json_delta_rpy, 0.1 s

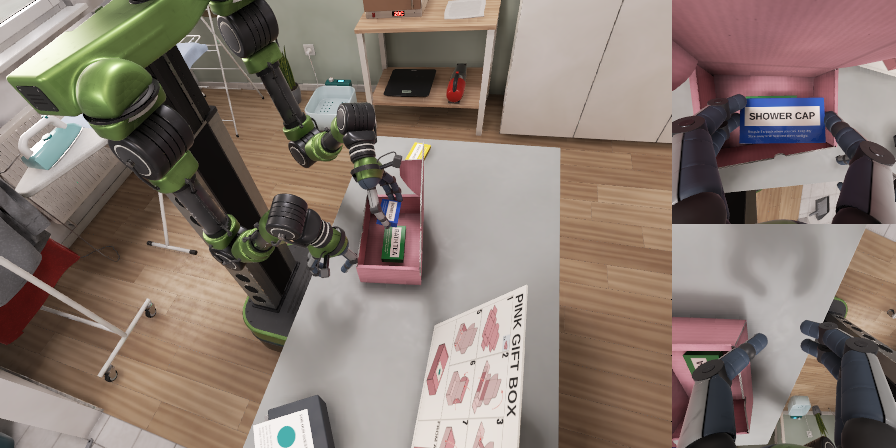R 396 -232 968, -11 1 -99, -94 -33 10, 36, tips 0 -27 146, 12 26 146, -12 26 146. L 505 -70 1024, 42 -21 -88, 4 -97 25, 86, tips 0 52 146, 12 -48 147, -12 -54 147. Base. Camera 710 -647 1769, -34 53 -78, 93 31 -19

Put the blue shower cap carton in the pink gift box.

{"right": {"position": {"x": 0.0, "y": -0.3, "z": -0.1}}, "left": {"position": {"x": 0.9, "y": -0.8, "z": -1.9}, "rotation": {"roll": 0.7, "pitch": -0.3, "yaw": 0.0}, "grip": 0.56}}
